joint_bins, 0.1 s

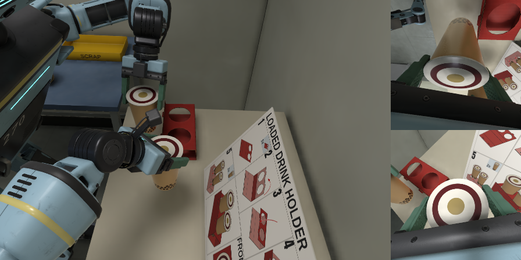R joints 124 51 -87 124 -103 47 25, 512 -75 204, 43 62 -65, 82 -57 0, 90. L joints 124 45 -79 122 108 -76 -18, 408 90 197, -5 -42 -91, 99 -11 0, 90. Torso joints 368. Base. Camera 609 -489 702, -6 70 -71, 99 12 4

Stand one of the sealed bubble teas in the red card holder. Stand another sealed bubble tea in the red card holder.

130 116 126 123 127 127 131 196 129 134 128 127 126 128 134 194 127 128 128 128
